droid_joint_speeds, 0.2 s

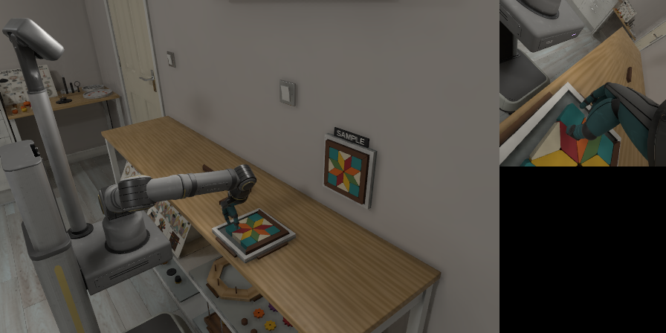R joints 97 60 83 100 -33 81 -97, 363 -195 42, 1 -16 -99, 0 99 -16, 25, tips 13 13 104, 13 64 105, 6 37 62. Torso joints 440. Base. Camera -152 -1101 764, 50 75 -44, 82 -57 -5

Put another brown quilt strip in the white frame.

[-0.05, -0.10, 0.11, -0.08, 0.11, 0.10, 0.07, 0.71, 0.000, 0.000, 0.000, 0.000, 0.011, -0.002, 0.000, 0.000, 0.000, 0.000, 0.000, 0.000, 0.00]
